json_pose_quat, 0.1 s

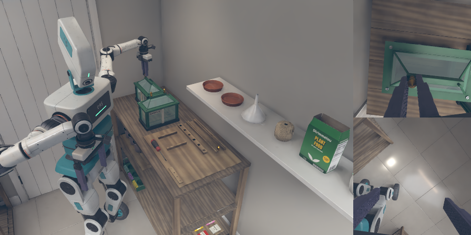R 320 -351 340, 0 0 -100, 0 -100 0, 128. L 42 770 249, 0 1 -100, 89 -46 0, 17. Base. Camera 888 -999 1159, -26 79 -56, 95 32 0
{"right": {"position": [0.320, -0.351, 0.340], "rotation": [0.001, -1.000, 0.000, 0.000], "gripper": 0.128}, "left": {"position": [0.042, 0.770, 0.249], "rotation": [0.002, -0.854, -0.520, -0.004], "gripper": 0.017}, "base": [0.000, 0.000, 0.000]}

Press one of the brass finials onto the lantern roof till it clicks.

{"right": {"position": [0.320, -0.349, 0.342], "rotation": [0.000, -1.000, 0.000, 0.000]}, "left": {"position": [0.042, 0.771, 0.248], "rotation": [-0.001, -0.855, -0.519, 0.001], "gripper": 0.034}}
